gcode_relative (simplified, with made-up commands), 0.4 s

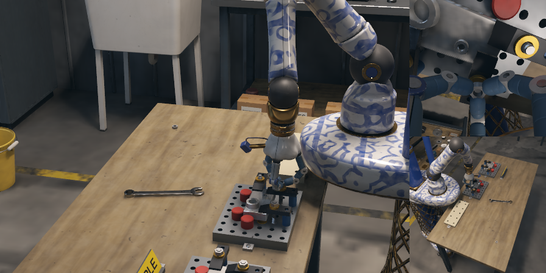R 247 230 79, -1 0 -100, -18 -98 0, 12, tips 0 -14 131, 12 7 131, -12 7 132. Base. Camera 10 1704 944, 25 -86 -44, -96 -27 -2

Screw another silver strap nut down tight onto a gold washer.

G91 G1 X0.9 Y0.6 Z-0.1 A0.4 B-0.1 C-44.5 S0.0
